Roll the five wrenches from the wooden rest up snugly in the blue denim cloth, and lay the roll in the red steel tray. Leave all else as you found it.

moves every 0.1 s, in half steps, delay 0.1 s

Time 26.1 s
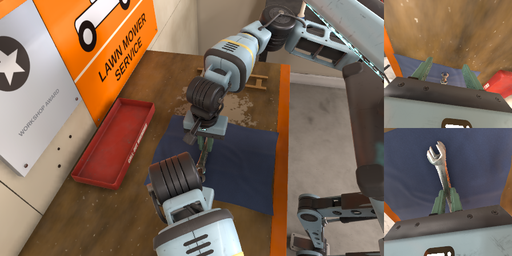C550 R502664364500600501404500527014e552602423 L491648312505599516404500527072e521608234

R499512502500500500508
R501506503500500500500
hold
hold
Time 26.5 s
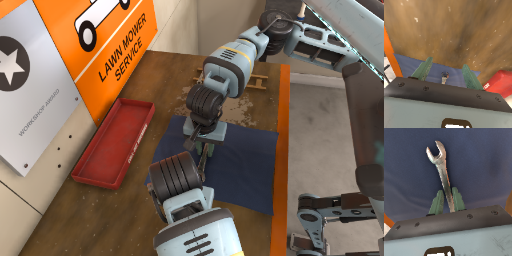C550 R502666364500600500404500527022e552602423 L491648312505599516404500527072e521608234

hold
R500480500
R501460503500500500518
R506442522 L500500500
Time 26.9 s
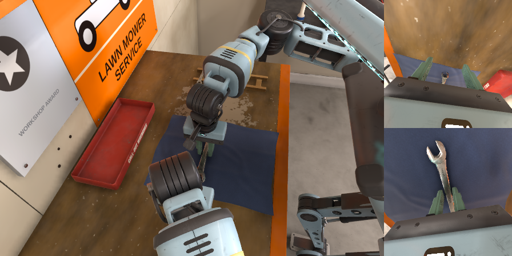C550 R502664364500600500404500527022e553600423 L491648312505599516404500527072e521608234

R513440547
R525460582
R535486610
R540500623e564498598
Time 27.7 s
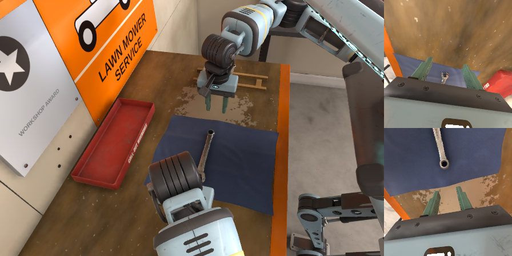C550 R514654404500600500404500527040e576598456 L491648312505599517404500527072e521608234

R538500622e577512560
R539498620e579516554
R537500621e578518547
R535502614e567516536
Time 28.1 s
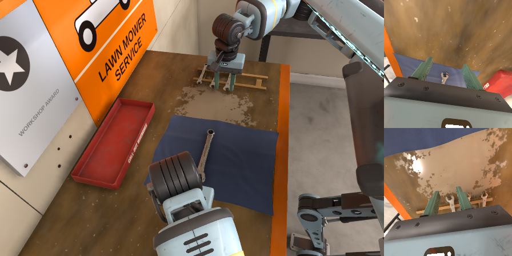C550 R522654430500600499404500527040e594601468 L491648312505599517404500527072e521608234

R532500600503500499500e558510526
R523500575
R516500550
R507498525
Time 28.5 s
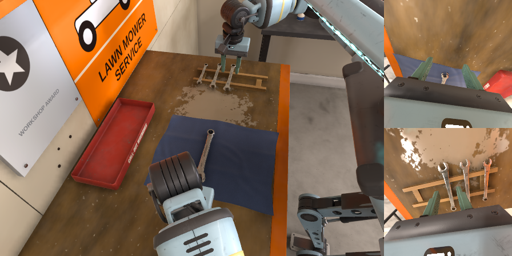C550 R528654448500600500404500527040e602603472 L491648312505599516404500527072e521608234

hold
hold
hold
R499514502
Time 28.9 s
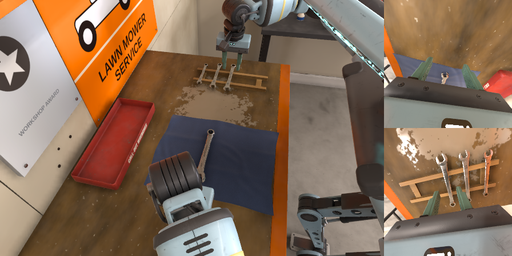C550 R529654451500600500404500527040e604603472 L491648312505599516404500527072e521608234

R500530504500500500492
R502540505
R501542503500502500500
R500536500
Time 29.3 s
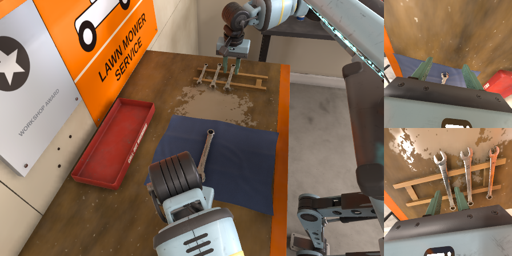C550 R529662452500600500404500527032e604606473 L491648312505599516404500527072e521608234

R500528500
R501516498
hold
R500500500
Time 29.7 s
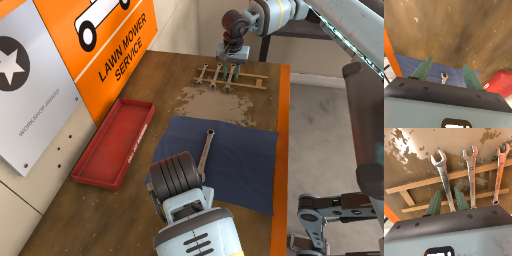C550 R529665452500600500404500528032e604608473 L491648312505599516404500527072e521608234

R500500500500500500468
hold
R500500500
hold
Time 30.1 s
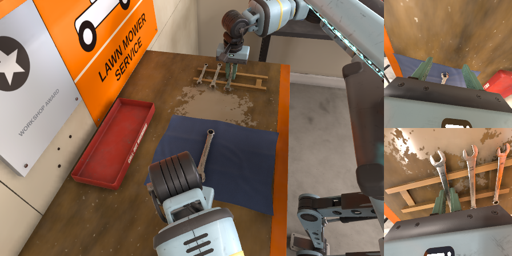C550 R529666452500600500404500528012e604608473 L491648312505599516404500527072e521608234

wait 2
R500482500
R498464495
R489458465e480476490
R478464433e464474483
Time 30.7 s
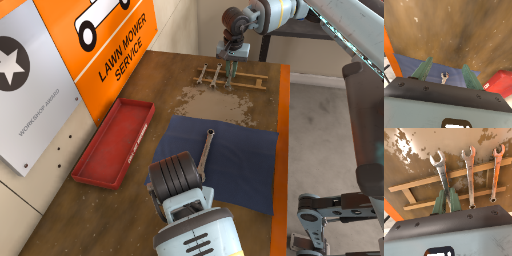C550 R529661451500600500404500528012e603605472 L491648312505599516404500527072e521608234

R470478405e447480476
R465492390e435484469
R462500383e426482459
R463502381e425482452
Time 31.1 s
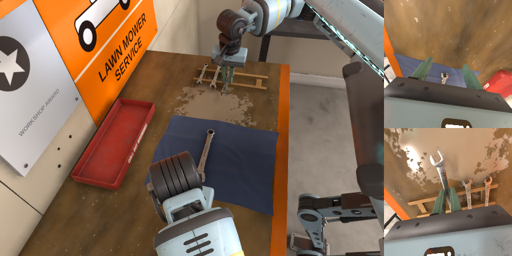C550 R522657430500600501404500528012e589601465 L491647312505599516404500527072e521608234

R464500383
R461496384497498501500
R463500381
R463500381
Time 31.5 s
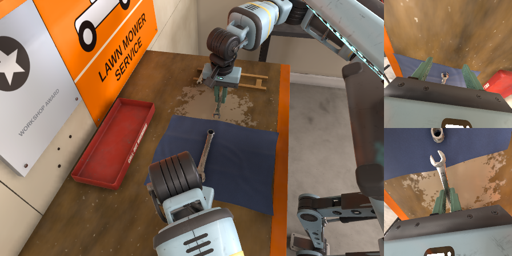C550 R514657404500600500404500527012e572599452 L491648312505599516404500527072e521608234

R462500383e432490418
R463500385e437490411
R463498385e443494407
R465502390
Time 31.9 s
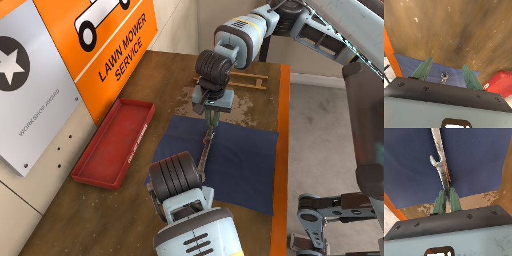C550 R507657382500600500404500527012e561598438 L491648312505599516404500527072e521608234

R475520420
R486536455
R493536484
R499526497500500500510
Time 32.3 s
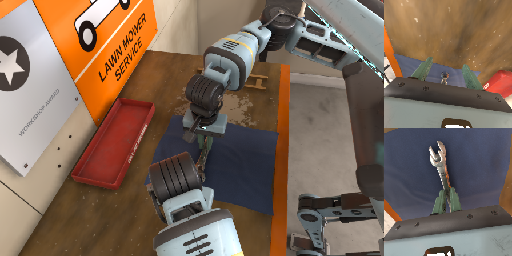C550 R502662364500600500404500527012e552601423 L491648312505599516404500527072e521608234

R499512502500500500508
hold
hold
hold
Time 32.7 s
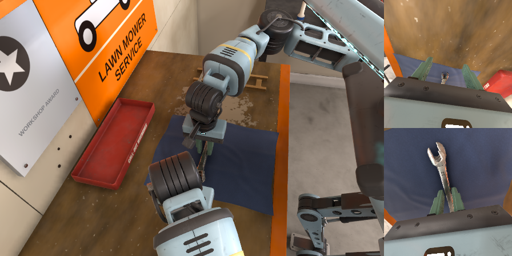C550 R502664364500600500404500527020e552602423 L491648312505599516404500527072e521608234

hold
R500482500
R502462505500500500520
R506450528
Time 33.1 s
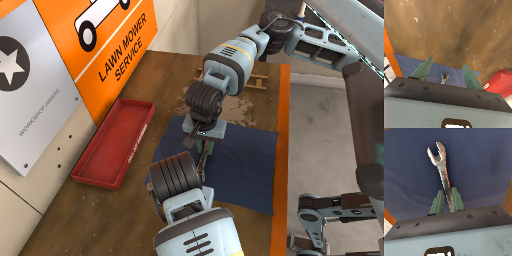C550 R502662364500600500404500527020e553600423 L491648312505599516404500527072e521608234

R510452560
R515470595
R519490616e549494585
R520500625e558498589
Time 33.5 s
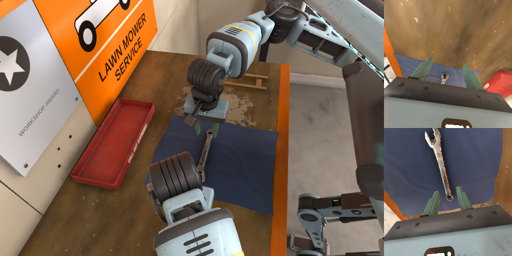C550 R503654376500600500404500527040e558597432 L491648312505599517404500527072e521608234

R520500625
R521500628
R522502626
R521502628
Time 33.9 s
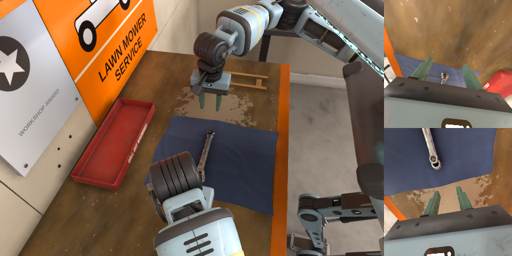C550 R508654403500600500404500527040e570598450 L491648312505599517404500527072e521608234

R520500625502500501500e561504551
R520500625
R519498622
R518500618
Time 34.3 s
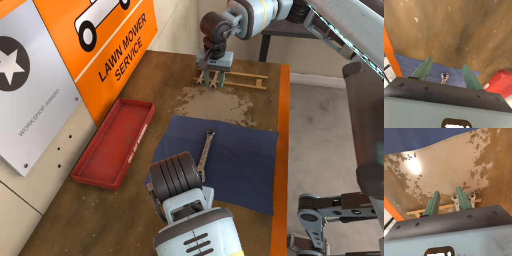C550 R513654434500600500404500527040e587601464 L491648312505599517404500527072e521608234

R516500604
R513500579
R508500553
R503500525
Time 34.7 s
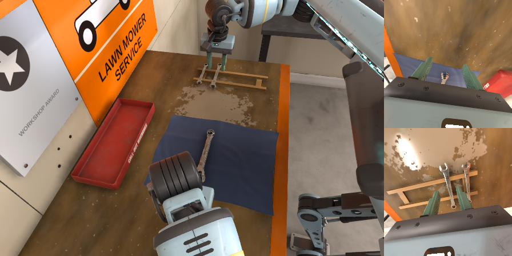C550 R516654454500600500404500527040e593603468 L491648312505599516404500527072e521608234

hold
hold
hold
R499514497
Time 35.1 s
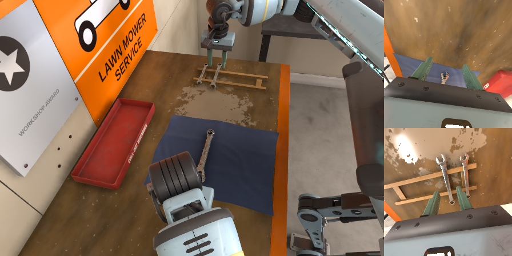C550 R516654456500600500404500527040e593604468 L491648312505599516404500527072e521608234

R499530497500500500492
R498540499e496510500
R498540499e496510500
R499536497e497512501
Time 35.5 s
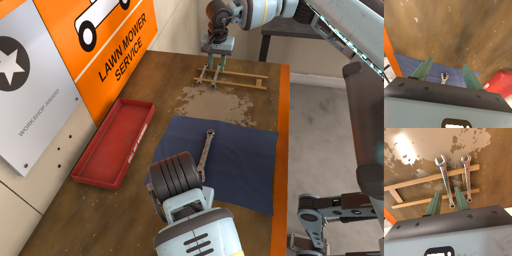C550 R516660456500600500404500527032e592606468 L491648312505599516404500527072e521608234

R500530500e499512502
R500516500e502502501
hold
R500500500
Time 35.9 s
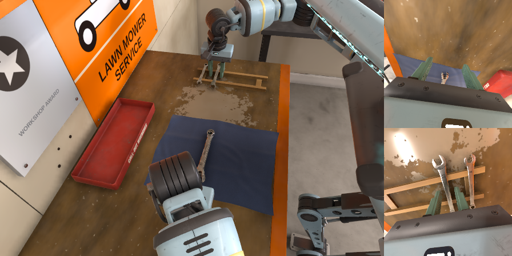C550 R516666455500600500404500527032e592607468 L491648312505599516404500527072e521608234

R502500501500500500468
hold
R500500500
hold
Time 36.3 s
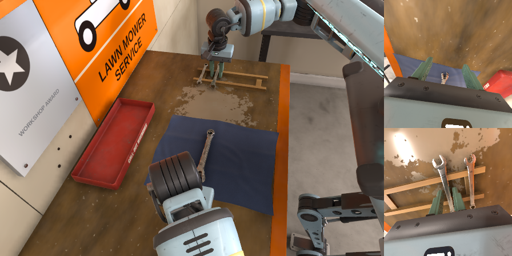C550 R516665455500600500404500527012e593607468 L491648312505599516404500527072e521608234

hold
hold
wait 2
R500482500
R499466493
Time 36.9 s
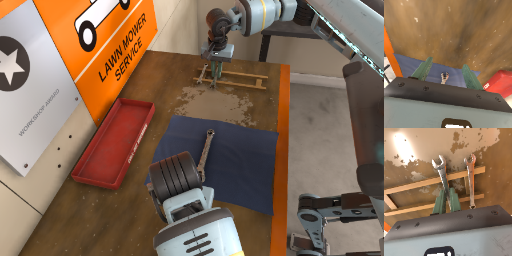C550 R516664455500600500404500527011e593606468 L491648312505599516404500527072e521608234

R493458465
R490464431
R484476403
R483492385
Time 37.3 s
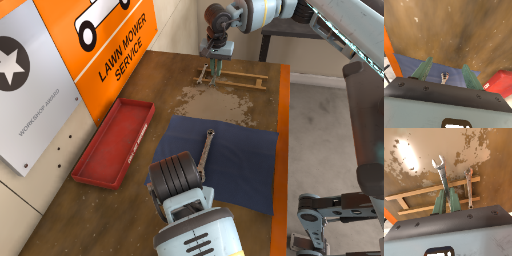C550 R514657442500600500404500527011e588603465 L491648312505599516404500527072e521608234

R481500379e448486463
R481498378e443480455
R481498378
R482498380
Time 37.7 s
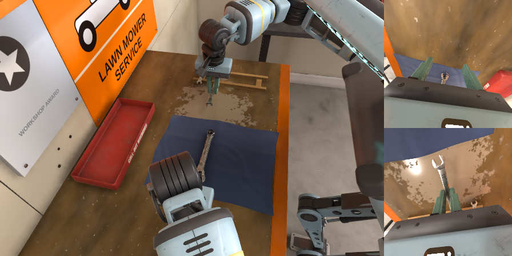C550 R510657419500600501404500527011e579601459 L491648312505599516404500527072e521608234

R481498378498500499500
R481498379
R481500379e444490427
R481498379e443492418
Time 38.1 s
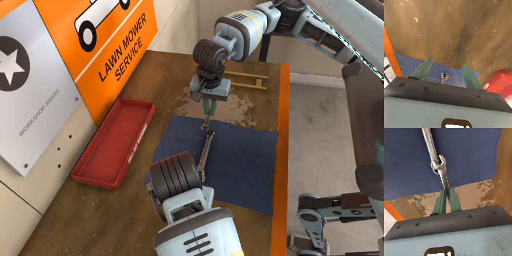C550 R506657390500600500404500527011e563599442 L491648312505599516404500527072e521608234

R482498382e450494417
R483502389e456498417
R486514419
R491526449
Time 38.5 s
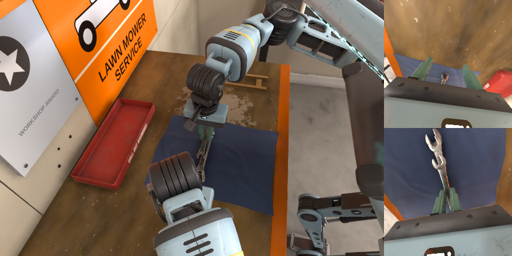C550 R502657367500600500404500527011e554598425 L491648312505599516404500527072e521608234

R496532479
R498526495500500500510
R502514501500500500508
hold
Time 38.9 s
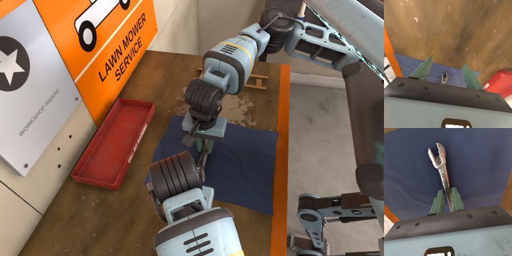C550 R502663364500600500404500527019e552601422 L491648312505599516404500527072e521608234

hold
hold
hold
hold
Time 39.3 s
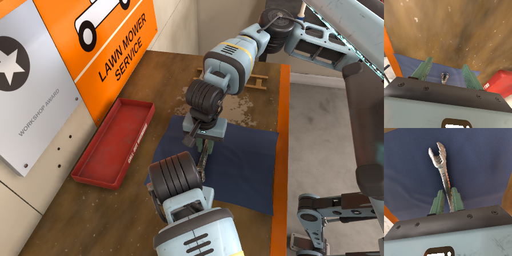C550 R502663364500600500404500527019e552601423 L491648312505599516404500527072e521608234

hold
R499482502
R500462506500500500521
R500456537
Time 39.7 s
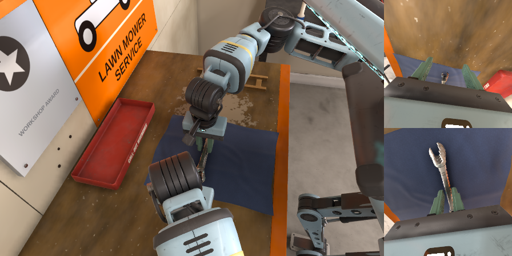C550 R502659365500600500404500527022e553599423 L491648312505599516404500527072e521608234

R500466574
R502480605
R502494622
R501502628e549500576
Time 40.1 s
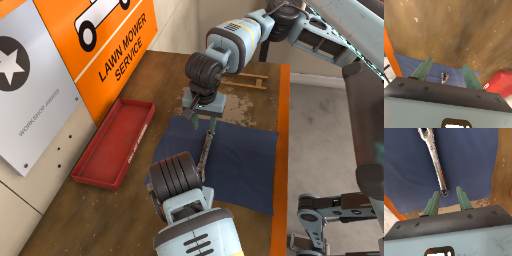C550 R502654385500600500404500527040e560598437 L491648312505599517404500527072e521608234

R502502626
R503500629
R504502627
R500500630
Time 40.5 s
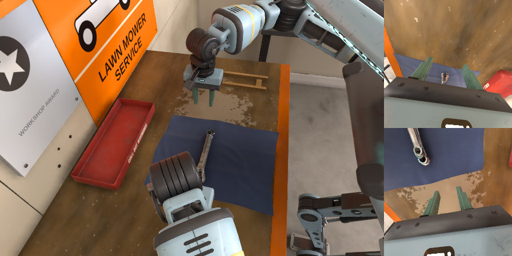C550 R502654413500600500404500527040e570600451 L491648312505599517404500527072e521608234

R500500626
R501500628
R502500626e528506527
R501500617e525500519
